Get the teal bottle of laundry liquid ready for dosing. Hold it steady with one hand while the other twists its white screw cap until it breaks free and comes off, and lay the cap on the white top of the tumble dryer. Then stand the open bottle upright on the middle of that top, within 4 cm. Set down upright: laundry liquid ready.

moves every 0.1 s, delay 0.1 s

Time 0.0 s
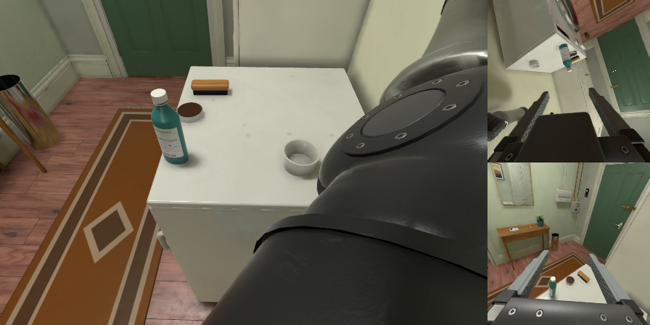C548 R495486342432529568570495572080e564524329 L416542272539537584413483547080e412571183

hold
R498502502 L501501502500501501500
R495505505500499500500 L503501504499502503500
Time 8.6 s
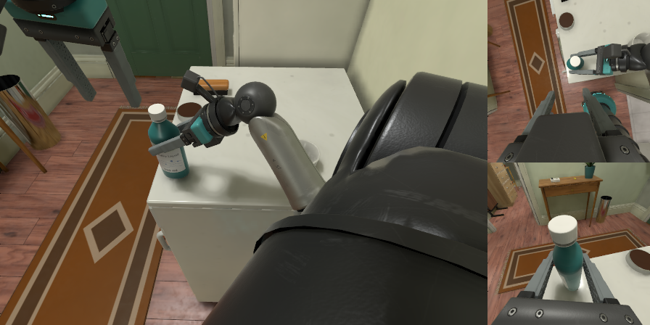C548 R453598349418555517528511595051e537596289 L452557328498597524599505488056e427516255

hold
hold
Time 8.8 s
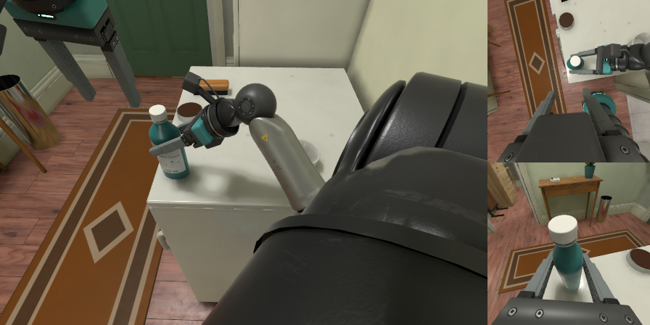C548 R453598349418555517528511595051e537596290 L452556328498597524599505488056e427516255

R500502500500500500518
R500501500
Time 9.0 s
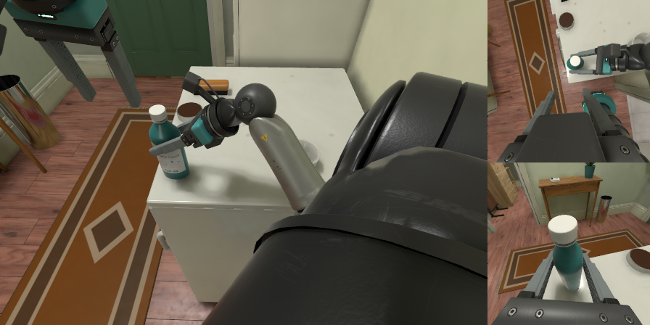C548 R453599349418555517528511595052e537596289 L452557328498597524599505488056e427516255

hold
R500500500
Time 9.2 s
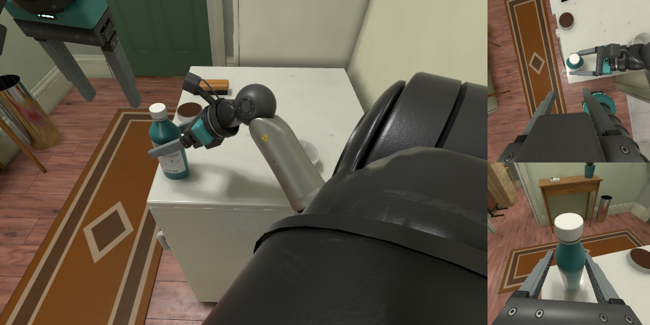C548 R453599349418555517528512595069e537596289 L452557328498597524599505488056e427516255

R500503500501499500500
R499508501503498499500
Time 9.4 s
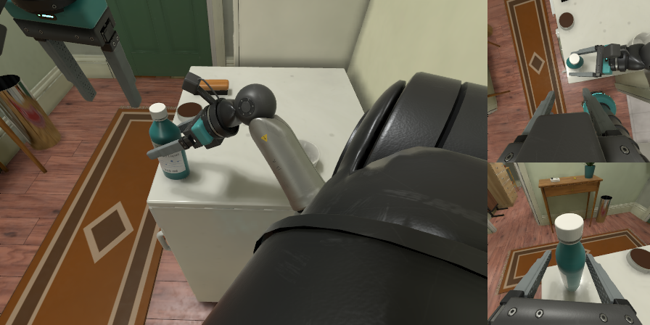C548 R453599349418555517528511595069e537596289 L452557328498597524599505488056e427516255

R498514501506496499500e500501496
R497517502507494499500e500501496
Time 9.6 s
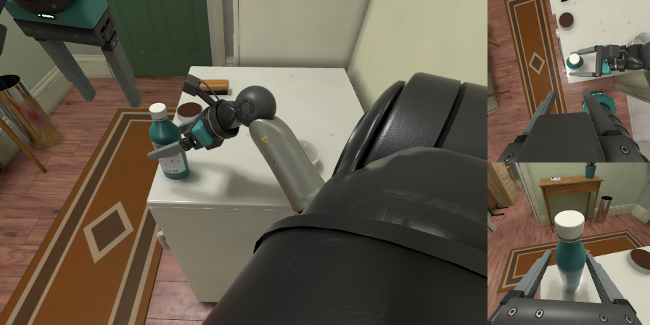C548 R452601349418555517526508596069e537597288 L452557328498597524599505488056e427516255

R498516501506495499500
R499511501505496499460
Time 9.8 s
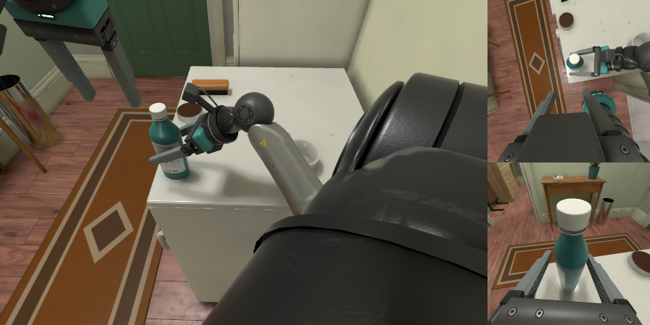C548 R452605350418555516521503598069e538597288 L452557328498597524599505488056e427516255

R499506500502498500460
R499502501501500500460
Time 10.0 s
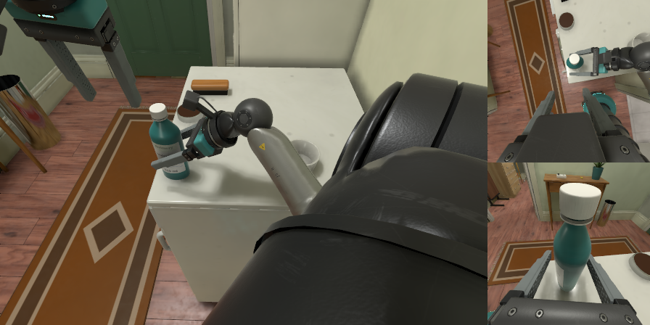C548 R451607350418554516519500598061e538597288 L452557328498597524599505488056e427516255

R500500500500500500460
R500500500500500500460
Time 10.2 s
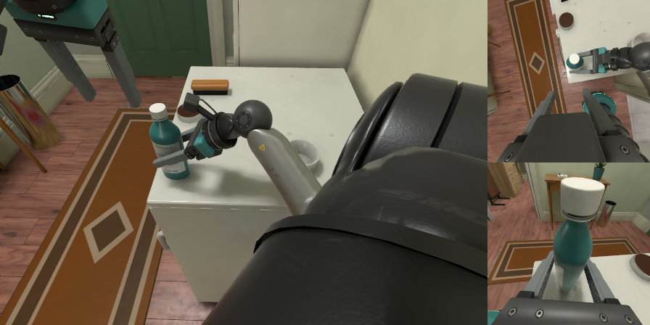C548 R451607350418554516519500598048e538597288 L452557328498597524599505488056e427516255

R500500500500500500490
R500500500500500500490
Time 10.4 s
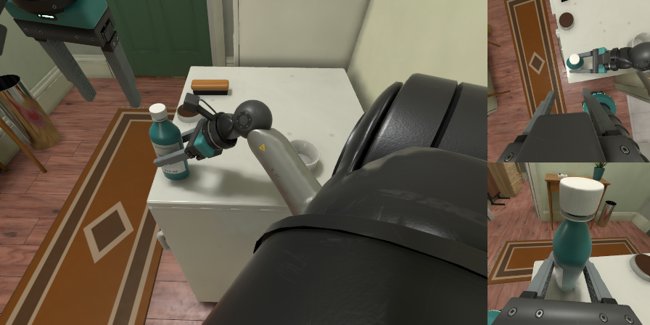C548 R451607350417554516519500598048e538597288 L452557328498597524599505488056e427516255

R500500500500500500490
hold
